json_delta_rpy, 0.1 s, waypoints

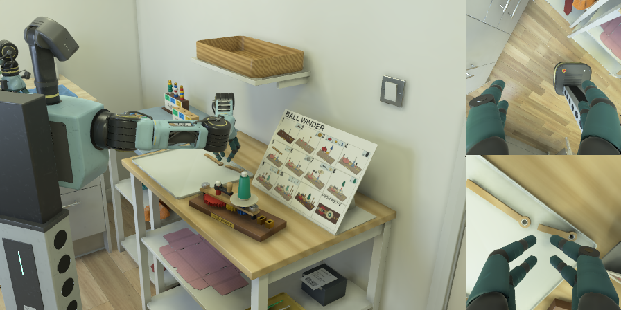R 558 -358 863, 4 0 -100, 0 -100 0, 19, tips 18 -18 131, 19 18 131, -19 18 131, -19 -18 131. L 302 370 1046, 0 0 -100, 0 -100 0, 112, tips 19 66 131, 19 -66 131, -19 -66 131, -19 66 131. Base. Camera -1065 -976 1620, 86 31 -40, 34 -94 0

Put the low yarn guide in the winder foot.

{"right": {"position": {"x": 11.1, "y": -13.0, "z": -14.0}, "rotation": {"roll": -0.1, "pitch": 1.7, "yaw": 48.0}, "index": {"index_x": 0.0, "index_y": 0.1, "index_z": 0.0}, "middle": {"middle_x": 0.0, "middle_y": 0.4, "middle_z": -0.1}, "ring": {"ring_x": 0.0, "ring_y": -0.1, "ring_z": -0.1}}, "left": {"position": {"x": 0.8, "y": 0.1, "z": -0.2}}, "base": {"forward": -0.1, "left": -0.2, "turn_left": 0.0}}
